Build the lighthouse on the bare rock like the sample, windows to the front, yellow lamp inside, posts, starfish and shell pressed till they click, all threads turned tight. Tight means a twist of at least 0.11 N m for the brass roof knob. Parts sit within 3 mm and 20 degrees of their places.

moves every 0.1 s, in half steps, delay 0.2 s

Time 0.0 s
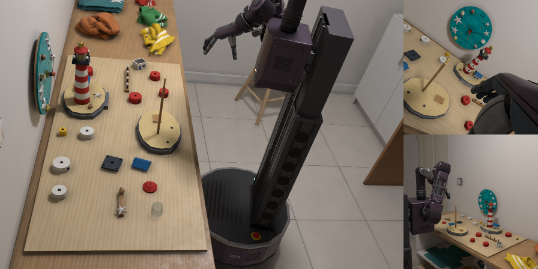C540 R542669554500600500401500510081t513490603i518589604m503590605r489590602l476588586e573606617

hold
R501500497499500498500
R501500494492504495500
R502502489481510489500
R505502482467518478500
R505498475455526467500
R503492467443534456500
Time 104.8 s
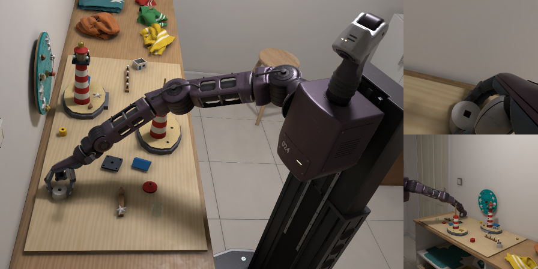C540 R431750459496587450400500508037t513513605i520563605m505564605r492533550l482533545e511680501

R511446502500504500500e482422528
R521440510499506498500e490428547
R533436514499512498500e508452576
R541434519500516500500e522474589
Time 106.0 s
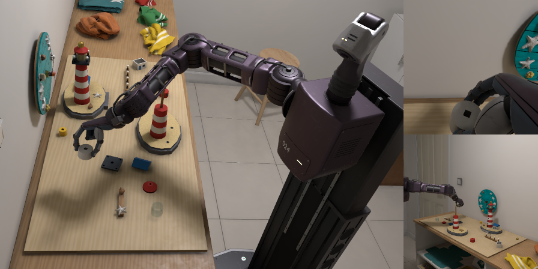C540 R450712471479586454408499539037t513514605i520563605m506564605r491536547l482535543e519658535

hold
hold
R502500499500500500500
hold
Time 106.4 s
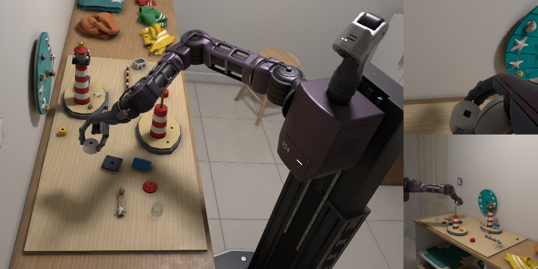C540 R452710471479587455409500541037t513514605i520563605m506564605r491536547l482535543e520657536

hold
B499502497
B498506489
B496513476
B494521464
B492528453
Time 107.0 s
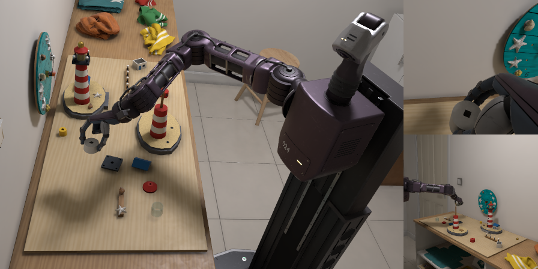C540 R453711474478587455410500543037t513514605i520563605m506564605r491536547l482535543e524657538

B491533444
B491537436
B490540429
B489543424
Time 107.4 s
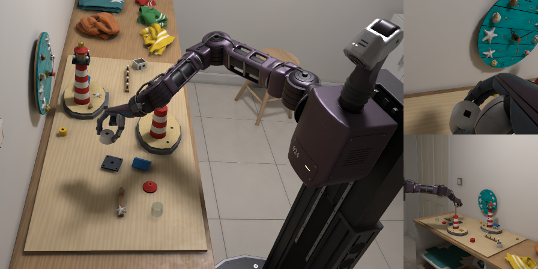C540 R464710486473587458416500554037t513514605i520563605m506564605r491536547l482535543e540657540

B489544424
B489544423
B490542426
B490539431
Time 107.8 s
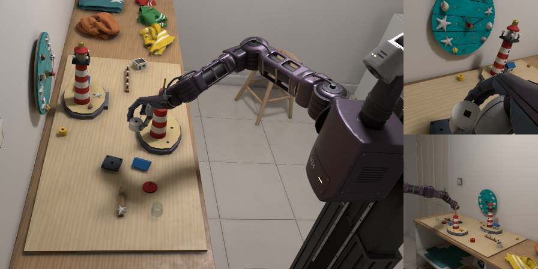C540 R484710504464587465430500571037t513514605i520563605m506564605r491536547l482535543e570657540

B491537436
B492532445
B493526455
B494519466
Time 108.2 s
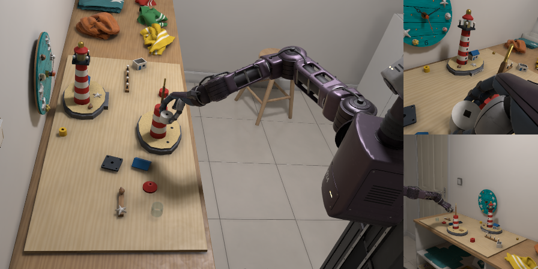C540 R509710517457587474448500586037t513514605i520563605m506564605r491536547l482535543e604657532

B496512478
hold
hold
hold
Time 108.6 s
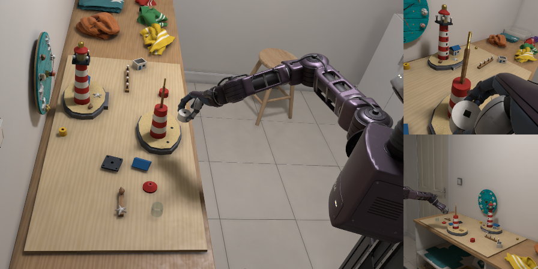C540 R520710521455587478456500590037t513514605i520563605m506564605r491536547l482535543e613657528

hold
hold
hold
hold
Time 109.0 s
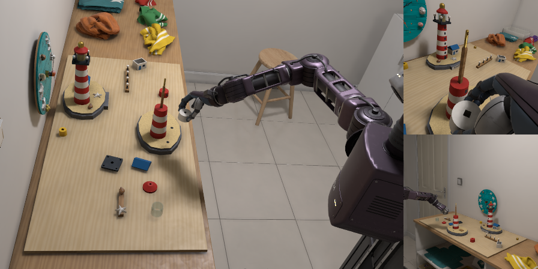C540 R519710521455587478456500590037t513514605i520563605m506564605r491536547l482535543e613657528

hold
R498488501500504500500
R494472506500508500500
R489446512500514500500
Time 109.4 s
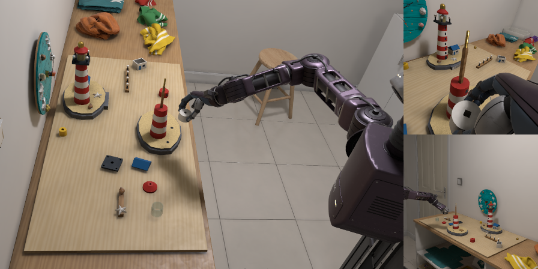C540 R519710521455587478456500590037t513514605i520563605m506564605r491536547l482535543e613657528

R484424520500520500500
R478404529500526500500
R472396535502530499500
R466410543502530499500e460466486
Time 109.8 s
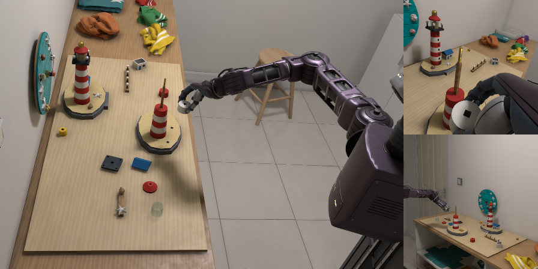C540 R517699525453587483466500594037t513514605i520563605m506564605r491536547l482535543e610653527

R464432547500528500500e456470483
R468456542501520502500
R478474529501512502500
R490488514
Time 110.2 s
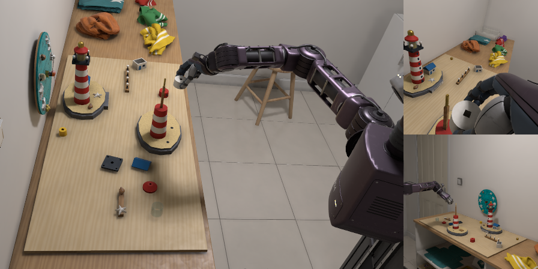C540 R510683534451587492485501599037t513514605i520563605m506564605r491536547l482535543e602648525

hold
Rt502513498i499494499m499494499
hold
R501500497500502500500
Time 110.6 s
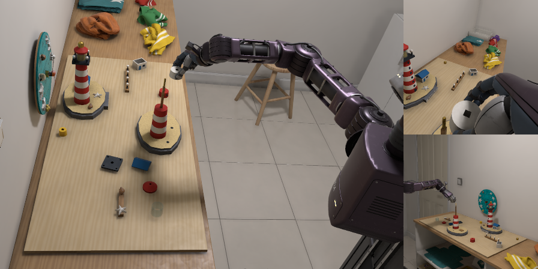C540 R508681537450587494488500599037t513514605i520563605m506564605r491536547l482535543e600647524

R501498497
hold
hold
R490500495502498499500
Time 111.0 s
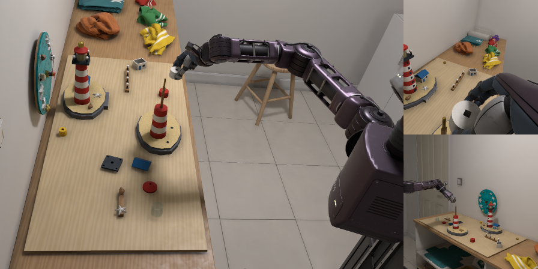C540 R508681537450587494489500599037t514514605i520563605m505564605r491536547l482535543e600647524

R475502495502496496500
R461506492503494493500
R457510492503494493500t500513498
R470516493
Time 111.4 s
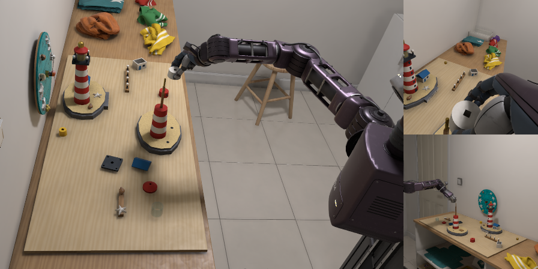C540 R505681537452587494488500599037t514514605i520563605m505564605r491536547l482535543e596647522

R488524496502498499500
R501532497
R503540498
R502542496
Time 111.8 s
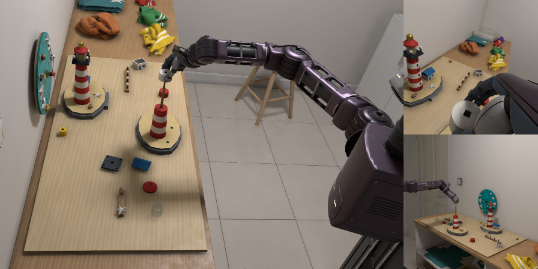C540 R499686536454589494485499599037t514514605i520563605m505564605r491536547l482535543e592649519

R501548497
R501560497e499520498
R502574496t499513498m501494499
R502580496
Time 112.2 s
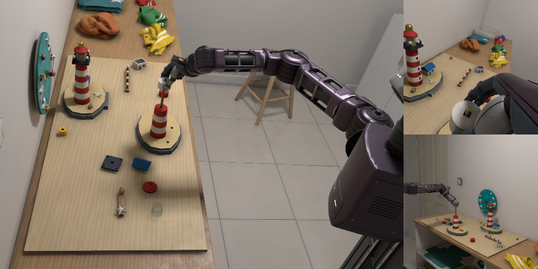C540 R500695536454589494485499599037t514514605i520563605m505564605r491536547l482535543e591653519

R502576496
R503558498
R503538498t500509499i499495500m500495499
R502518496t500503500i500498500m500498500
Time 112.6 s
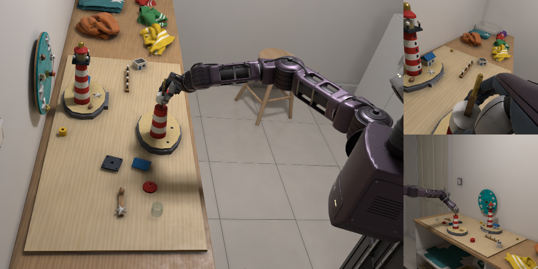C540 R500710536454589494485499599037t513514604i520563605m506564606r491536547l482535543e590660518

Rt500499500i500501500m500501500
Rt500497500i500503500m500503500
Rt500495500i500505500m500505500
Rt500491500i499510500m500510500r500499503l500500502
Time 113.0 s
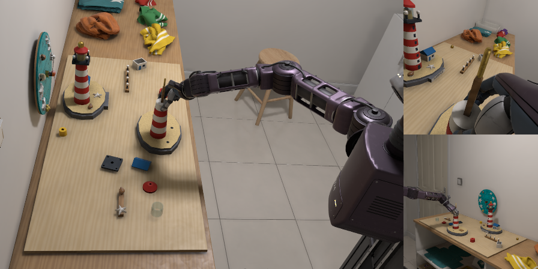C540 R500714536454589494485499599039t513513605i521564606m506565606r491536547l482535543e590661518

Rt500493500i500508500m499507500l500499503
R502496499t500496500i500504500r500499506l501498505
Rr500499503l500499503
Rm500499500r500500502l500500503
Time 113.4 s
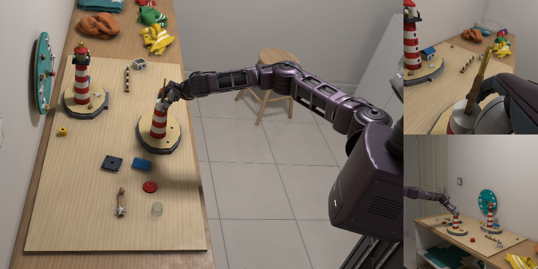C540 R500714536454589494485499599055t513506605i520573606m506574606r491535549l482535544e590661518

Rr500500502l500500501
Rt500501500l500500501
Rl501500501
Rr500500502
R506494498
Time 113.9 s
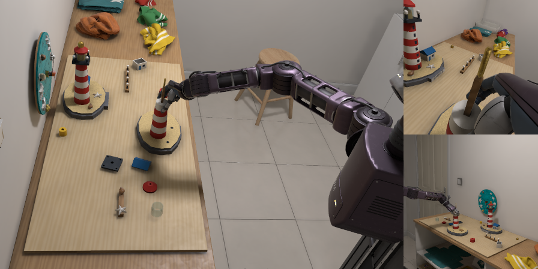C540 R500714536454589494485499599056t513505605i520574606m505574606r491534554l482533549e590661518

R514486500l500500501
R528478503
R543474508500498500500
R555488515498494501500e558486531
R557518525498488501500e559496529
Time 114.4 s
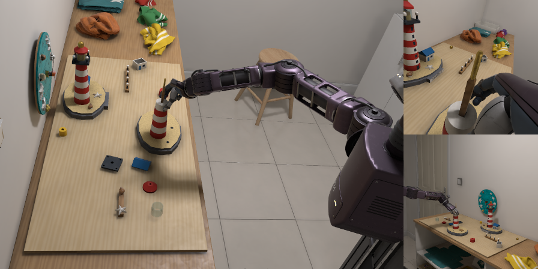C540 R502712537454589494485499599056t513505605i520574606m505574606r491534555l482533550e593660519

R556546531499484503500t500502500m500498499
R552562533499484503500t500507500i499497500m500496499r500500499l501500499
R545558528498486501500t500502500i499500500m500499500r500499500l500499500
R532540520498490501500t500506500i500497500m500497500r500500499l500500499
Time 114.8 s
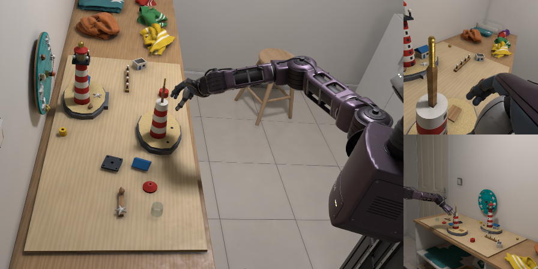C540 R512714541454588491478499598055t513505605i520574606m505573606r491534555l482533550e604659525

R518522510500494500500t500497500i501500500m500501500r500500501l500500501
R509508503
Ri500501500m500502500
hold
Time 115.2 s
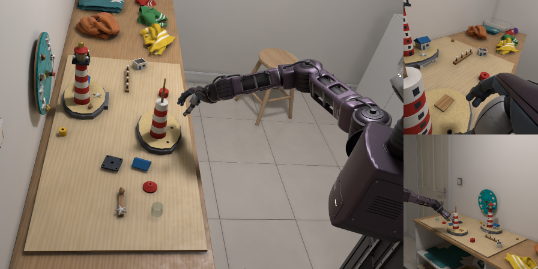C540 R519723546454588486471500596049t513509605i520572606m505571605r491534555l482533550e610662527

hold
B501499500
B504494500
B511485500
B519474500
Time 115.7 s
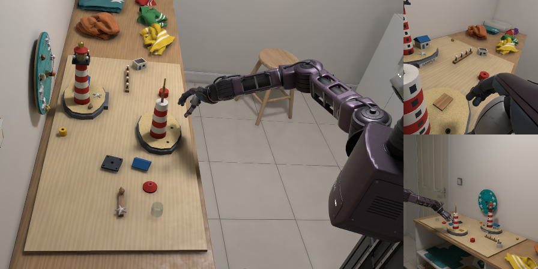C540 R519723546454588487471499596053t513506605i520572606m505572605r491534556l482533550e610662528

B527464500
B532457500
B536453500
B537451500
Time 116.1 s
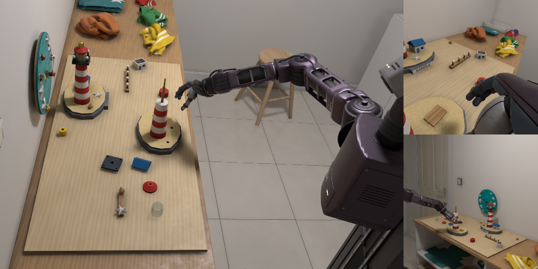C540 R515723557454588487471499596053t513506605i520572606m505572605r491534556l482533550e605662538

B537451501
B534453501
B531459500
B525467500
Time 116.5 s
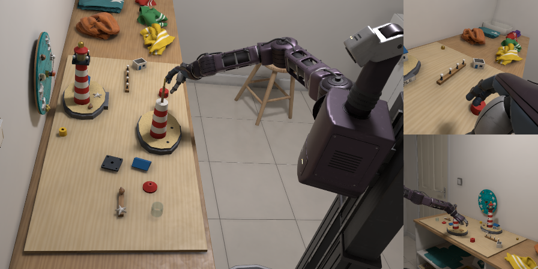C540 R502724585454588486471500596053t513506605i520572606m505572605r491534556l482533550e592662568

B518476500
B510487500
hold
hold
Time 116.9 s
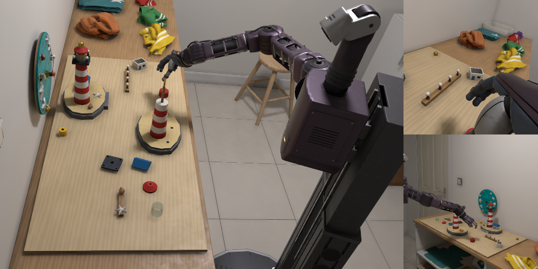C540 R496724599454588486471500596053t513506605i520572606m505572605r491534556l482533550e587662580

hold
hold
hold
hold
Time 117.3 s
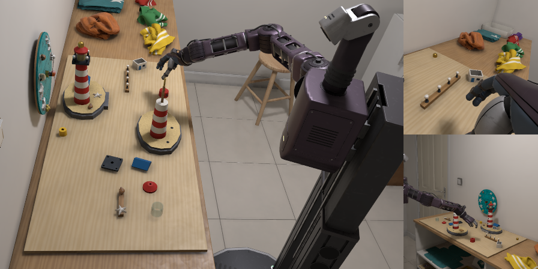C540 R496723599454588487471499596053t513506605i520572606m505572605r491534556l482533550e587662581

R501498497
hold
hold
hold
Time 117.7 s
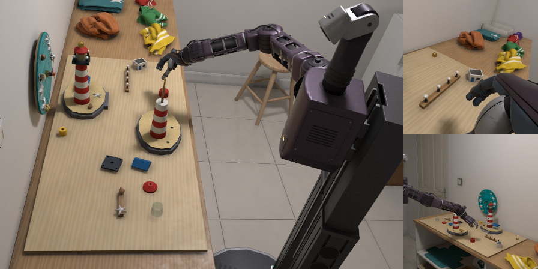C540 R496724600454588486471500596053t513506605i520572606m505572605r491534556l482533550e587662581

R507506503500498500500
R514518507500496500500
R528536518499490503500
R538552525499486503500
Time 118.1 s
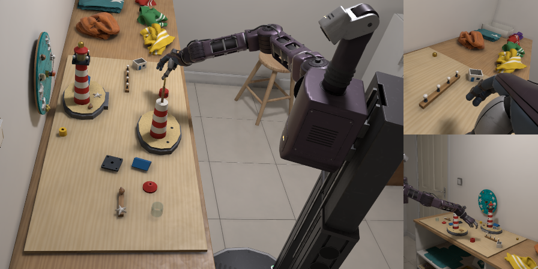C540 R496724601454588486470500595053t513506605i520572606m505572605r491534556l482533550e587662581

R547560532499484503500
R544558531498486501500
R534546523498488501500
R523528514499492503500
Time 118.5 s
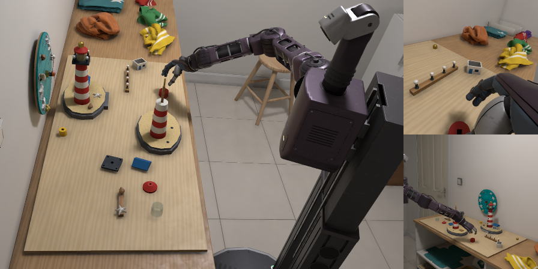C540 R505736607455587481460500592053t513506605i520572606m505572605r491534556l482533550e592666582

R512514504
hold
hold
hold
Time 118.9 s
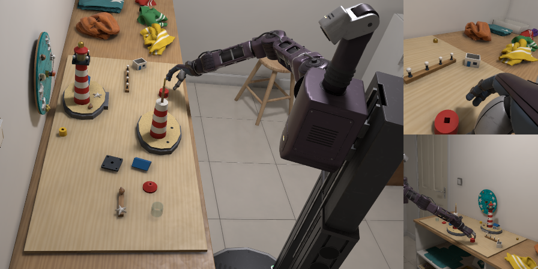C540 R508740609454586479457500590053t513506605i520572606m505572605r491534556l482533550e593668581

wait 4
R490508492
R481518489
R470534484
R469542482t500503500i500497500m500497500
R479542485t500504500i500499500m500498500r500500499l500500499
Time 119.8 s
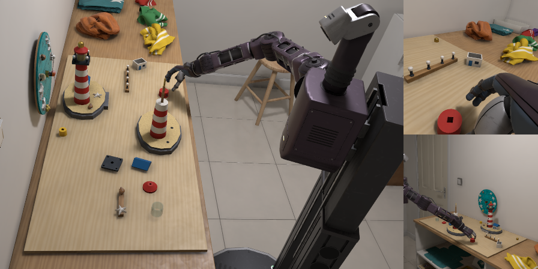C540 R505743607454586479457500590053t513506605i520572606m505572605r491534556l482533550e589670580

R491530494t500503500i500497500m500498500
R499516498500500500500t500503500m500498500
Rt500499500i500501500m500499500l501500500
Rt500499500i500500499
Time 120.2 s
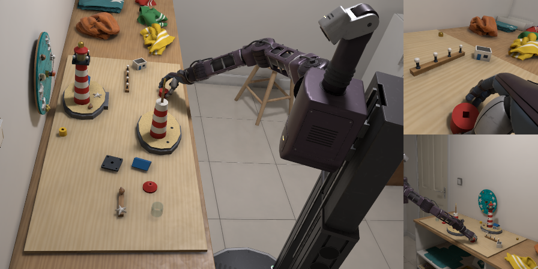C540 R501749606455586479457500590048t513509605i520570606m505570605r491534555l482533550e585675577

Rt500504500i500496500m500495500
Rt500504500
Rt500504500i500495500m500495500
Rt500504500i500495500m500495500
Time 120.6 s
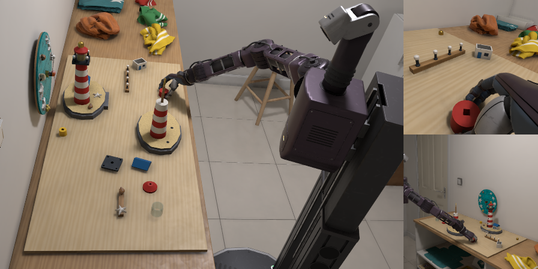C540 R501750606455587478457500590046t513510605i520569605m505568605r491534555l482533550e585676577

Rt500504500i500494500m500495500
Rt500499500i500495500m500499500
Rt500501500i500499500m500499500
Rt500507499i500498499m500497499
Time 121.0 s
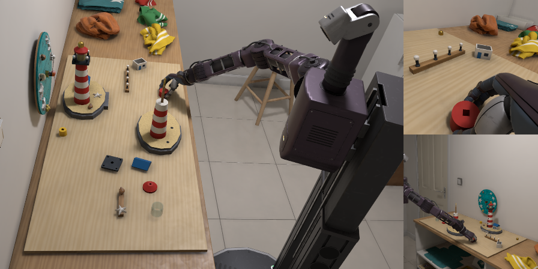C540 R501750606455587478457500590036t513514605i520562606m505562606r491534555l482533550e585675577

Rt500513498i499497499m500495498r500500498l500500498
Rt501514497i499495499m500494498
Rr500500497
Rt501513498i499493499m500493498l501500498
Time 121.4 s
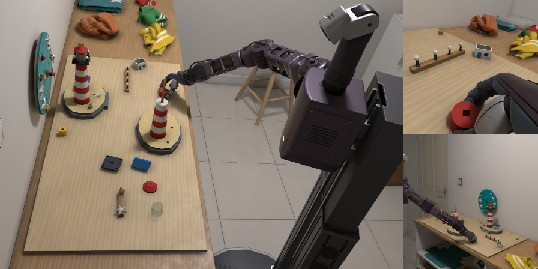C540 R501750606455587478457500590034t513515605i520562605m505562605r492534554l482533549e585675577

Rr500500498
Rr500500498l500500498
hold
Ri500494499r500500498l500500498
